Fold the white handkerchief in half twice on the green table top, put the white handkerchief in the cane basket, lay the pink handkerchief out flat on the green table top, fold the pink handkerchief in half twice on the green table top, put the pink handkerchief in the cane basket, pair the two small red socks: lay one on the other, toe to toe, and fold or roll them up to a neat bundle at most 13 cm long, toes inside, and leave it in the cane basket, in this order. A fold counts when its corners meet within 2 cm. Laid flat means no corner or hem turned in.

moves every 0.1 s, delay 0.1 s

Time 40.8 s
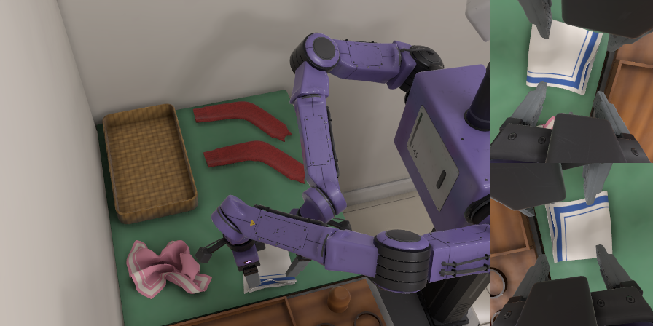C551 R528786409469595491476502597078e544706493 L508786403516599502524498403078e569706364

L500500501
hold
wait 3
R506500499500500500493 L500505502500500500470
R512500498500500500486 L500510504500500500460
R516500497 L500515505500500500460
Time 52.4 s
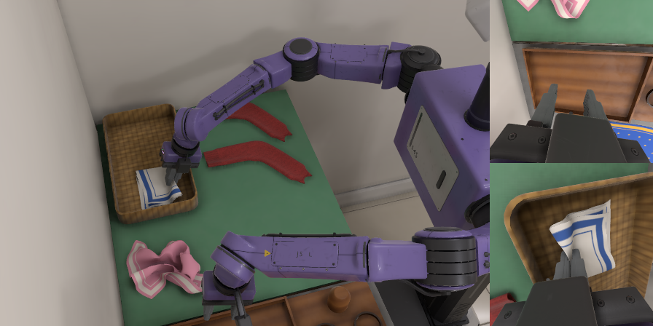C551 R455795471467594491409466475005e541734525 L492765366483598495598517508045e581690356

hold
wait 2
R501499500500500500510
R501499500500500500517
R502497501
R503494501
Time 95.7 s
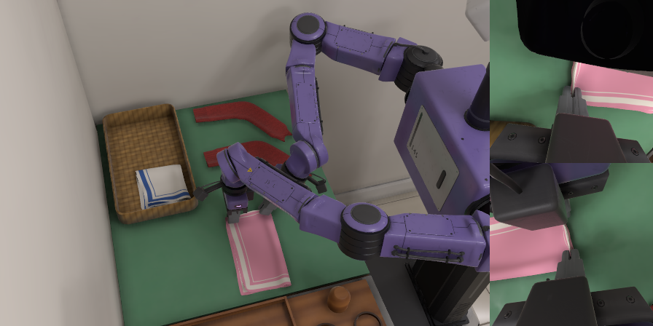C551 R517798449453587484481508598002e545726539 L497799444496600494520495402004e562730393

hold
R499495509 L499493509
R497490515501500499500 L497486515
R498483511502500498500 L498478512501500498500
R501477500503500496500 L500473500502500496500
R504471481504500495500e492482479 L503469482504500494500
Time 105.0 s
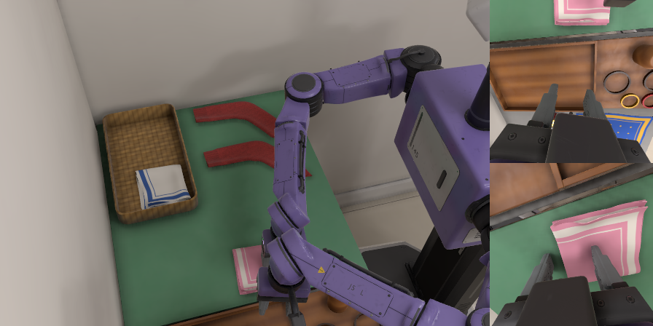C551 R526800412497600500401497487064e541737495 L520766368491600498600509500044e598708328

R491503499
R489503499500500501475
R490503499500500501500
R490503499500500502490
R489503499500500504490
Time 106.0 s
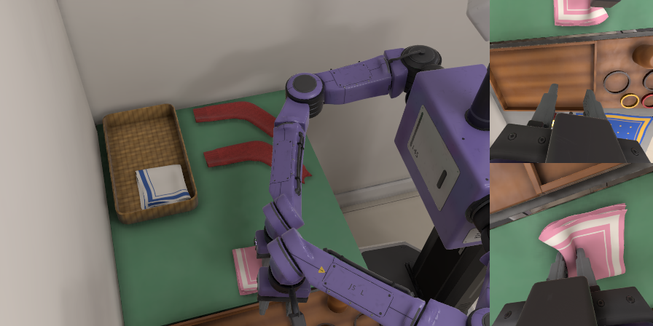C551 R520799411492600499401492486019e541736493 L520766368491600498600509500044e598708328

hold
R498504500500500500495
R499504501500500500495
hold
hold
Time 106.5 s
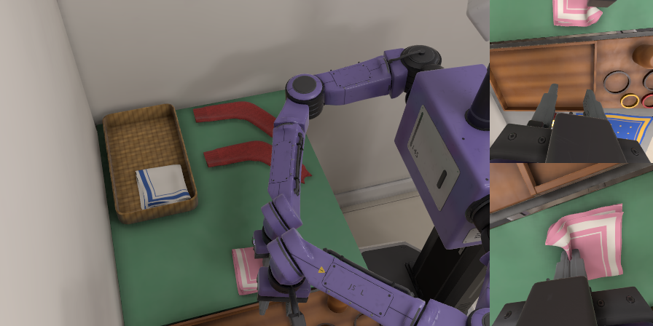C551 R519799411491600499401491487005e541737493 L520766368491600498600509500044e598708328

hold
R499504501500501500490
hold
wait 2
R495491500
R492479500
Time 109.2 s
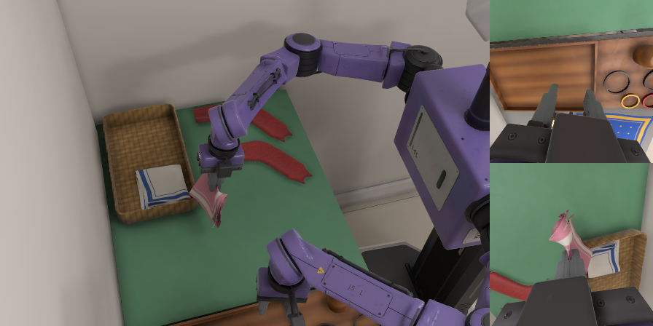C551 R484764446482598495405481475004e539724517 L520766368491600498600509500044e598708328

R448497555498500510500e504509525
R448498555498500510500
R448499555498500510500
R448498555498500509500
R448499554498500509500e502506509
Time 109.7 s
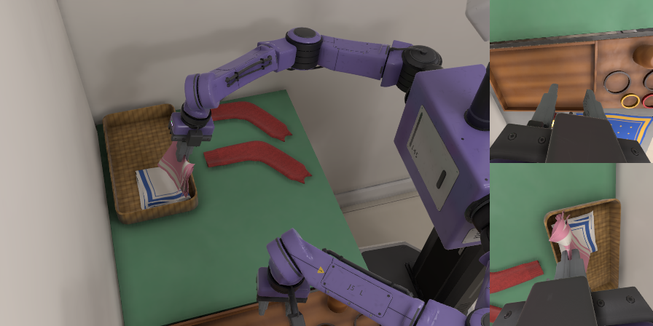C551 R463763468470595492408469475004e541727527 L520766368491600498600509500044e598708328

R448498554498500510500e500506505
R448500553498500510500
R449502551497501511500
R453509544497501512500
R457516537497500514500
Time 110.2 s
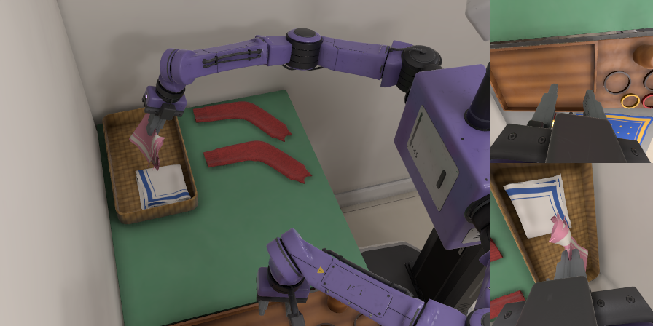C551 R443763489459591489413458476004e541728528 L520766368491600498600509500044e598708328

R465525527497500514500
R474531519497500512500
R487534511e502520507
R499534506500500501500e504518505
R512531504502500495500
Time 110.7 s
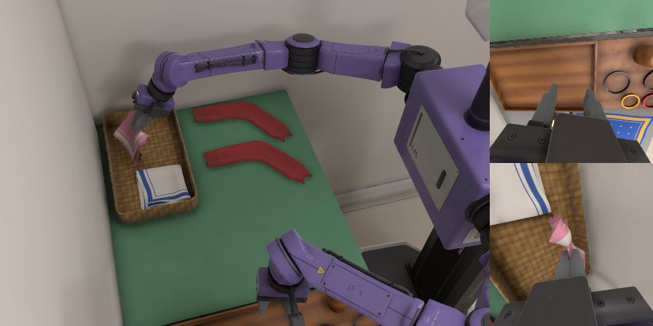C551 R432773499447583486420445478004e542733529 L520766368491600498600509500044e598708328

R521528505503500489500
R526526507503500488500
R527526507503500488500
R526527507502500490500
R523527506502500492500
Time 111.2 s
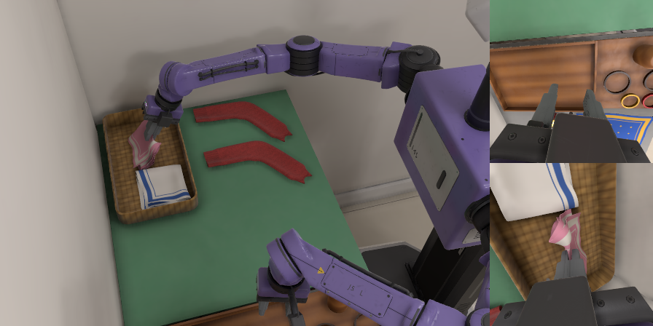C551 R440784501458590489413456476004e543737532 L520766368491600498600509500044e598708328

R520528505502500492500
R517527504502500492500e503510502
R512519503
hold
hold
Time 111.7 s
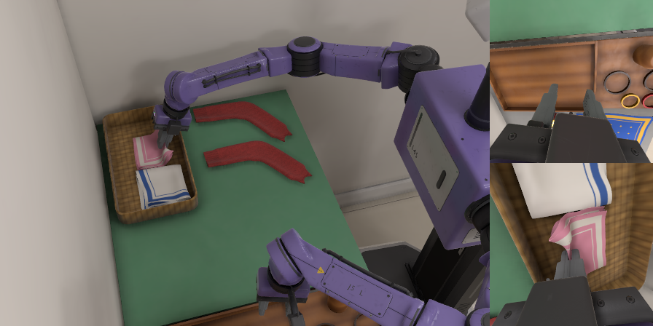C551 R447794503467594491409465476004e545740535 L520766368491600498600509500044e598708328

hold
R500500500
hold
R500500500500500500510
R501500500500500500508
R501499500500500500510
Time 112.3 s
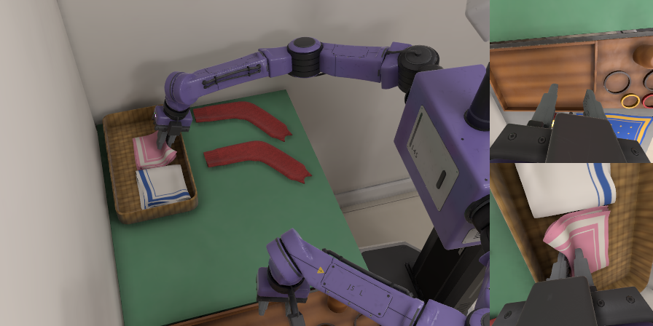C551 R447795503467594491409466476013e545741535 L520766368491600498600509500044e598708328

R502497501
R503494501
R505486501
R507479501
R507473497500500501500
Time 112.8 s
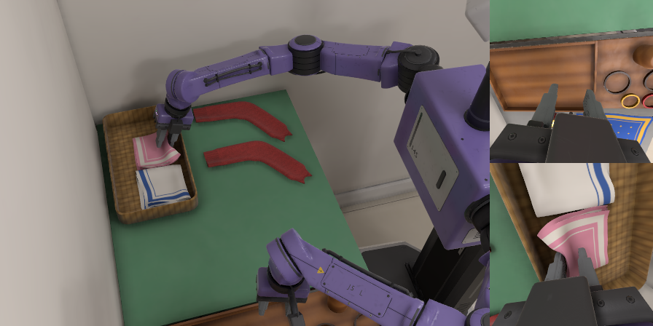C551 R448793503467594491409466476024e545740536 L520766368491600498600509500044e598708328

R506472490500500502509
R503476475499500504500e498495499
R499484460498500505509e496499490
R495492444498500508500e493504481
R492497435497500509508
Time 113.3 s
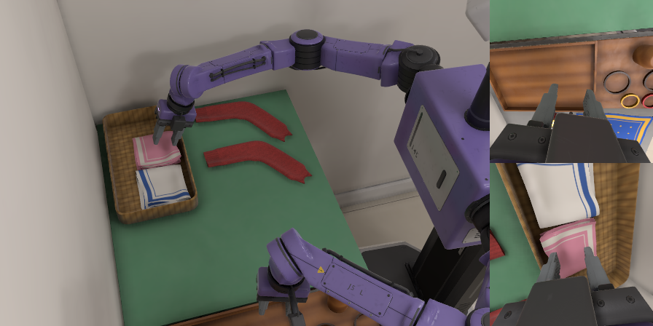C551 R450783495463592490411462476042e545737538 L520766368491600498600509500044e598708328

R491501428497500511500
R491501428497500511500
R494501446e493504472
R496500468499499505500e496502483
Re499503493
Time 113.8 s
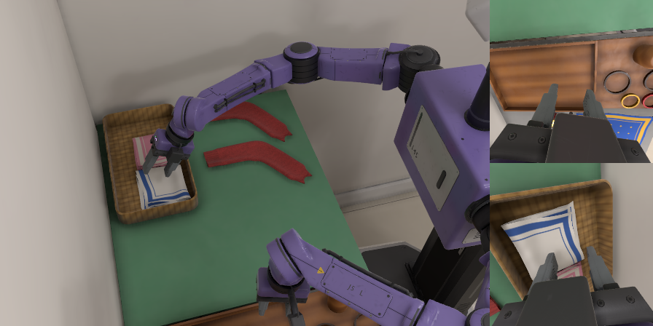C551 R446783470452587488416450478050e541738526 L520766368491600498600509500044e598708328

hold
hold
hold
R499506496500500500480
R497513493500500500460
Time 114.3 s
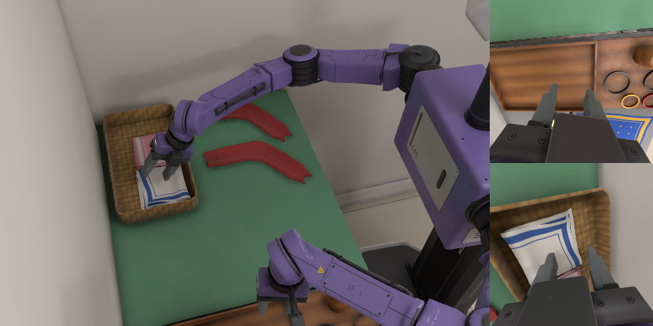C551 R446783468451586487417449477047e541739524 L520766368491600498600509500044e598708328

R496518491
R496520490500501500491
R496520490
R497520491
R497519493
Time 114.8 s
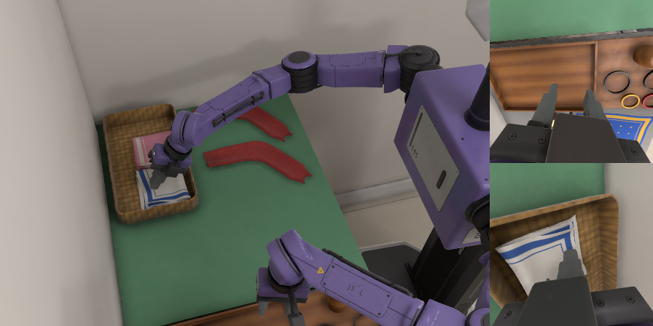C551 R444791464451586487417449478000e541740520 L520766368491600498600509500044e598708328

R498518494
R498513497
R499508498
R500503500
hold
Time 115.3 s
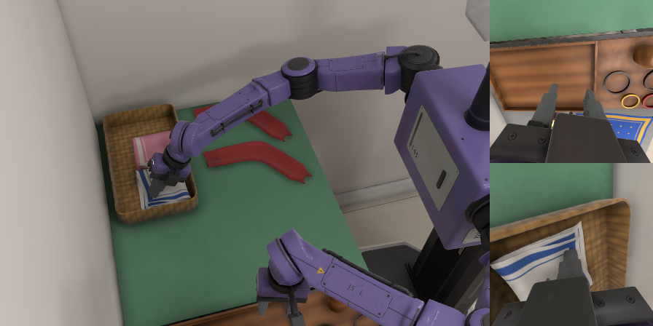C551 R444796463451586487417449478000e540742516 L520766368491600498600509500044e598708328

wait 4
R500500500
hold
R500501500
hold
R499501498
R499501496
R498501494
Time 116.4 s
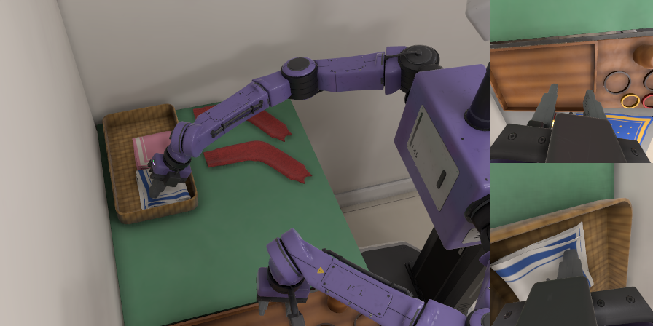C551 R444797462451586487417449478000e540742516 L520766368491600498600509500044e598708328

R498501493
R498500493
R498500494
hold
R499501497
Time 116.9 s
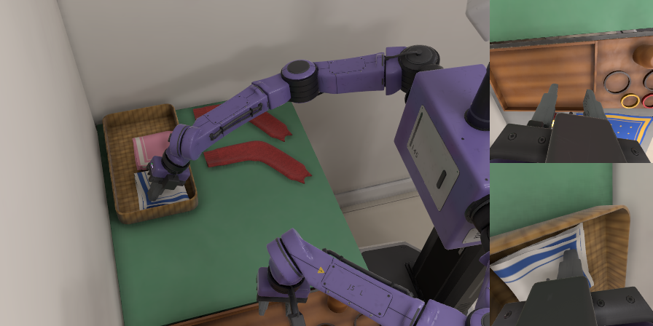C551 R443797460451586487417449478000e540742513 L520766368491600498600509500044e598708328

hold
hold
hold
R501490503500500500510
R503479508500500500540
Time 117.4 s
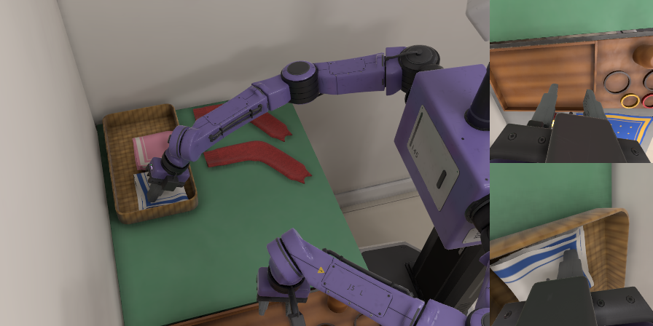C551 R443797459451586487417449478000e540742512 L520766368491600498600509500044e598708328

R507468520500500500540
R511462529e504487541
R510468526e504491534
R507480516
R503491506
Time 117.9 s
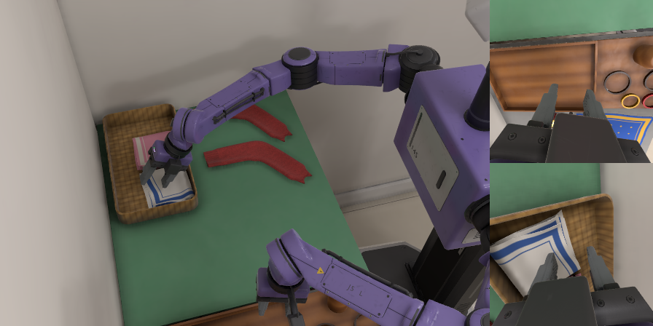C551 R445787465450586487417449478050e541738523 L519766368491600498600509500044e598708328

hold
hold
hold
hold
hold
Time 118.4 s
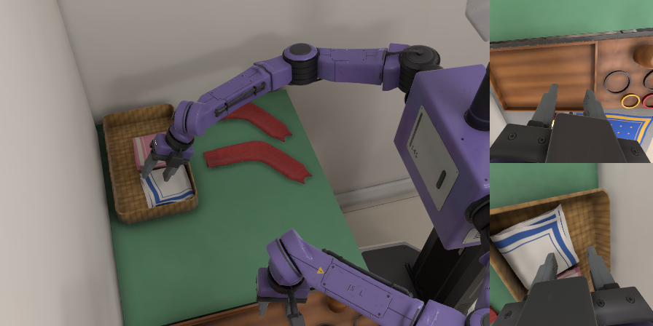C551 R446784468450586487417449478050e541738524 L520766368491600498600509500044e598708328

R500500501
hold
hold
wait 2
R505487511 L501500523503496501504
R510476523 L503501546505493502508
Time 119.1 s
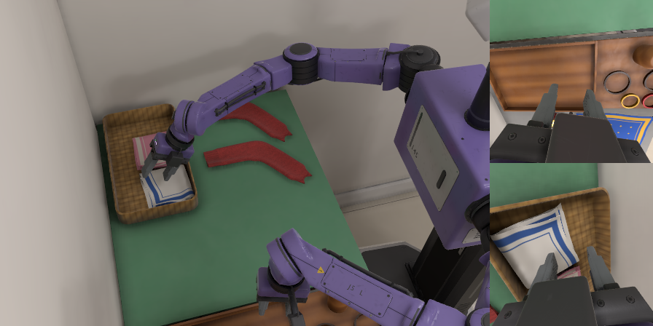C551 R446784468450586487417449478050e541738525 L520766368491600498600509500044e598708328

R514468536502500499500 L504501566507490502500e483492515
R517470544504501497500 L505500573508489502504e480492518
R519477550508503494500 L505501574509488502500e479492520
R521485554512504491503 L505502573510488502504e478491523
R523491558515505489500 L505502573510488503500e477492525
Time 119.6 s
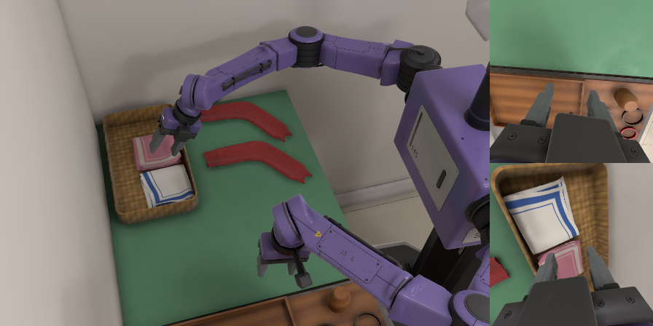C551 R452773483453588492415452477050e544733536 L521766394488599506598511515060e591705334

R524494562517506487504 L505501574509488503503e476492528
R524495564518506487500 L505501575509489503500
R524496564519506487500e506491513 L505501575509489503504
R523496564519506487500e507494513 L504501575510489503500
R523497560518506487500 L504501575510488503504
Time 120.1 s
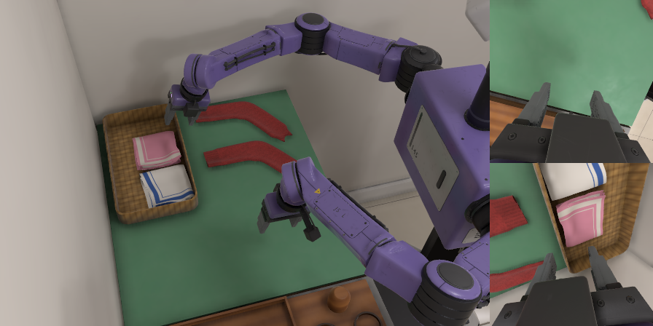C551 R461771507468593516407472475054e548729544 L523767423483597516594512531067e582701346

R517497545513505490500 L504501575510488503500e479492543
L505501575510488503504e480494546
R504499511 L505501574510489503500e482495548
L505501574510489503504e485494551
L505501574509489503500e487495554
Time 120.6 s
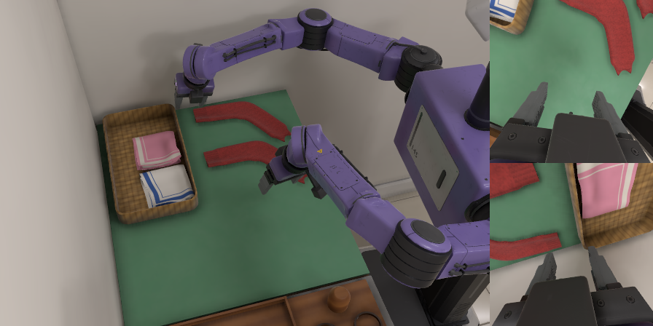C551 R466770521478593530404485477054e550727547 L524767452476594524587510548079e573697363

L504501571509489503500e490496554
L503500552507492502500e494498540
L501500530
L500499511
hold
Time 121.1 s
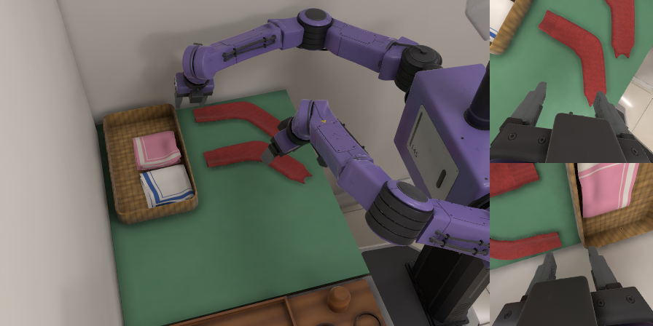C551 R466770521479593530404485477054e550727547 L526768474471591529581507558079e570696381

hold
hold
Le497507497
Le492520492
Le487533489
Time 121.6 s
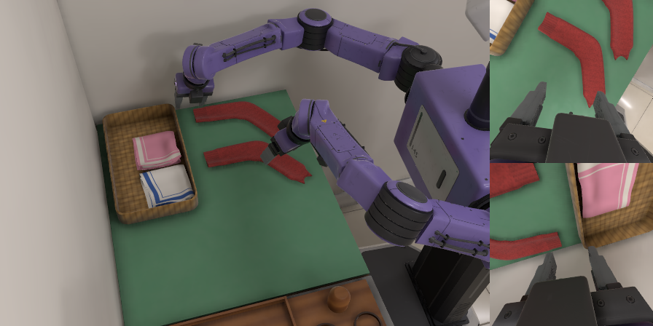C551 R466770521479593530404485477054e550727547 L526768474471591530581507558079e569696381

Le485542488
Le486546490
Le488549492
R501502502501500500500 L500502505501499501500e490550497
R503510509503501499500 L502510523504500502500e491543513
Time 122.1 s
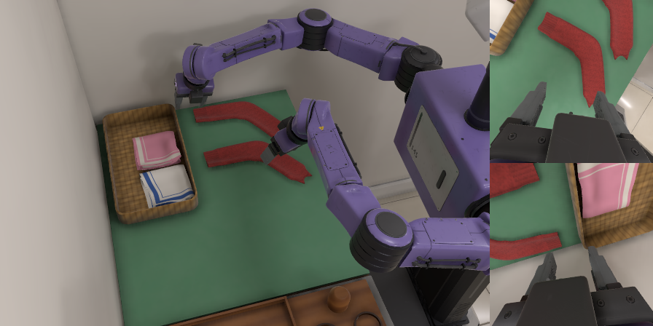C551 R466770521479593530404485477054e550727547 L526768474471591530581507558079e564711377

R506520517506502497500 L504520544507500503500e493534528
R507528523508503496500 L507527561509500504500e495528540
R508531526509504495500 L508531569511500504500e497528547
R508531526510504495500e501506501 L509531571511501504500e501528549
R509531525510503495500e501508501 L509531570512501504500e504527551
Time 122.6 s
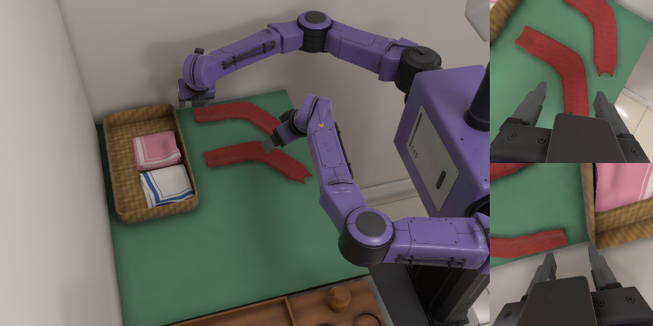C551 R468779528484591539403491479054e550730548 L527776493467586538581504559079e562726387

R508531524510503496500e501510501 L509532568512501504500e508527549
R508531523508503496500 L508533562511501504500e510525546
R506532517506502497500 L506535546508501504500e510524536
R504531510 L504536529e509521524
R502527504502501499500 L502533513e506517513
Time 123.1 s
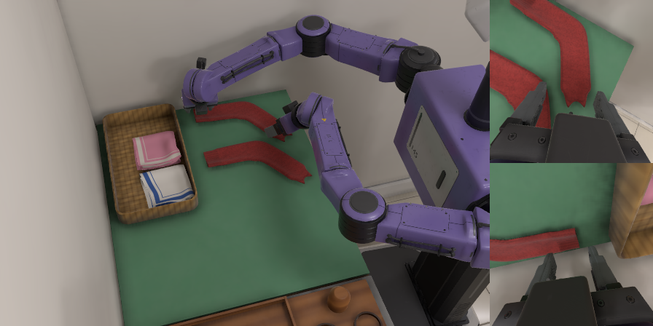C551 R471791537490586549402499482054e551734548 L530789517464579549581500558079e564736406

R501521501 L501526505502500501500e504514506
R500513500 L501516502
R500507500
hold
L500501500
